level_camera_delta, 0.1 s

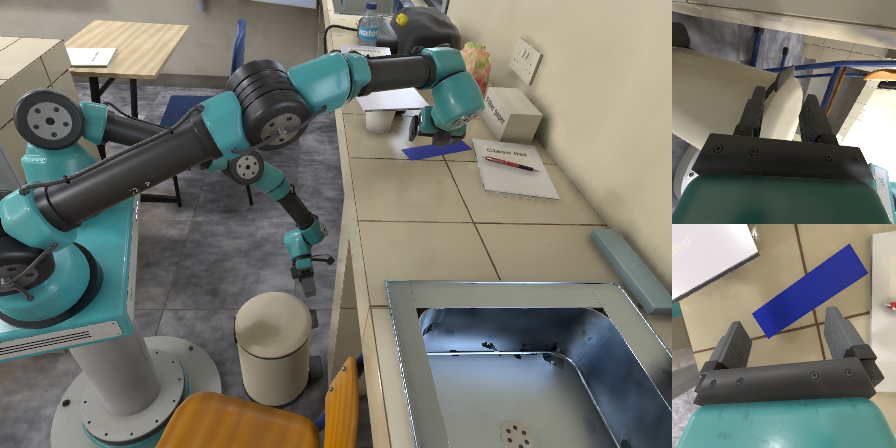R 267 472 881, 3 75 66, 100 0 -4, 91. L -11 1102 898, 28 43 -86, 0 -90 -44, 44. Camera 1491, 5 66 75, 100 -7 0

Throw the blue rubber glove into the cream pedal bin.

R501509508 L500500500
